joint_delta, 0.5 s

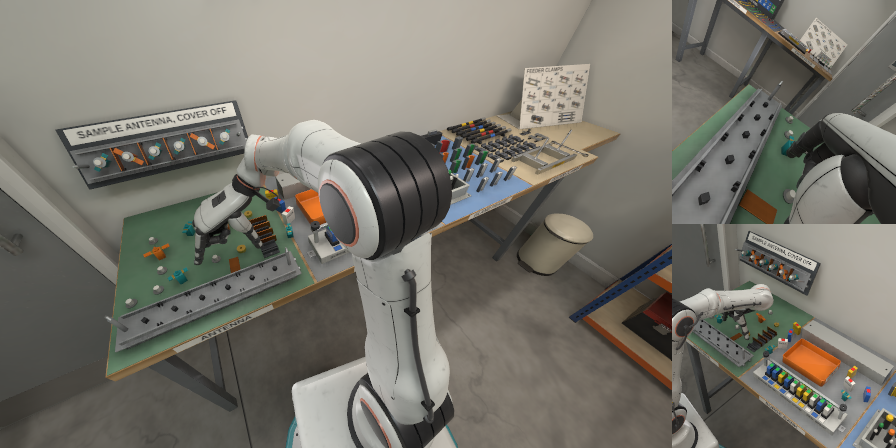R joints -14 14 102 25 78 -125, 519 275 72, -1 9 -100, -11 99 9, 95, tips 21 -15 175, 22 145 177, 9 59 110, -14 58 93, -31 56 80. Torso joints 394. Base. Camera 18 131 611, 67 -23 -71, -32 -95 0

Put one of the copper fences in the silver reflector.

R500500502501498499481t500516501i499488500m501502496r500500501l501500505 B500500500
